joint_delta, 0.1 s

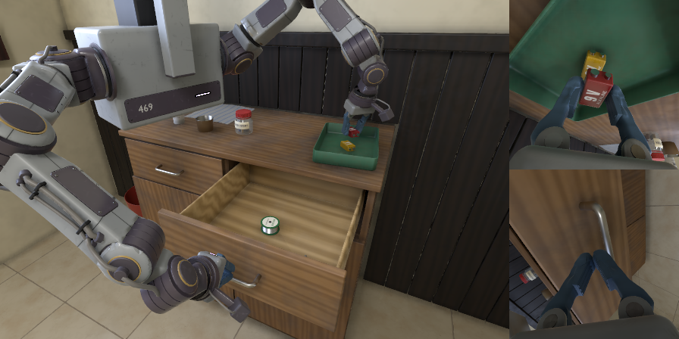R joints 88 34 45 77 11 -49 -44, 388 -128 101, -24 73 -65, 20 -61 -76, 0. L joints 140 26 0 99 42 -42 -72, 351 392 240, -23 12 -97, -49 -87 0, 24. Torso joints 400. Base. Camera 714 -362 548, -63 61 -48, 71 71 -2

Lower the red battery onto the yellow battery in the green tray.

R500500500499500499500500 L469522495506482543504476 B500500500
